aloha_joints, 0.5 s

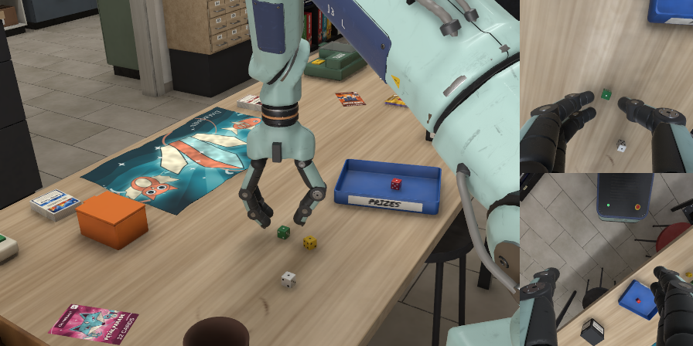R joints -21 25 -5 107 -39 65 -77, 529 -130 270, 0 0 -100, 0 100 0, 152, tips 0 -92 177, 15 90 178, -15 90 178. L joints 10 49 1 89 -44 50 69, 648 314 53, 0 0 -100, -36 -93 0, 37, tips 0 31 176, 15 -29 178, -15 -29 178. Torso joints 512. Camera -196 492 578, 88 -15 -46, -18 -98 -4
[0.173, 0.862, 0.017, 1.545, -0.770, 0.877, 1.207, 0.25, 0.000, 0.031, 0.176, 0.015, -0.029, 0.178, -0.015, -0.029, 0.178, -0.374, 0.441, -0.081, 1.876, -0.674, 1.131, -1.348, 1.00, 0.000, -0.092, 0.177, 0.015, 0.090, 0.178, -0.015, 0.090, 0.178, 0.512]

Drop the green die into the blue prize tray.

[0.178, 0.890, 0.011, 1.541, -0.771, 0.848, 1.213, 0.15, 0.000, 0.023, 0.177, 0.015, -0.020, 0.178, -0.015, -0.020, 0.178, -0.374, 0.441, -0.081, 1.876, -0.674, 1.131, -1.348, 1.00, 0.000, -0.092, 0.177, 0.015, 0.090, 0.178, -0.015, 0.090, 0.178, 0.512]
